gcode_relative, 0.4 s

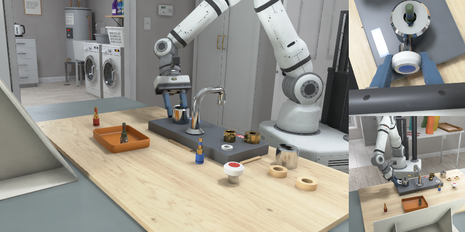R 532 60 859, -8 55 -83, 99 14 -1, 41. Camera 765 1055 1117, -21 -94 -26, -98 21 3

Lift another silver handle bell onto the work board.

G91 G1 X-0.2 Y0.1 Z19.1 A0.0 B0.0 C0.0 S30.7
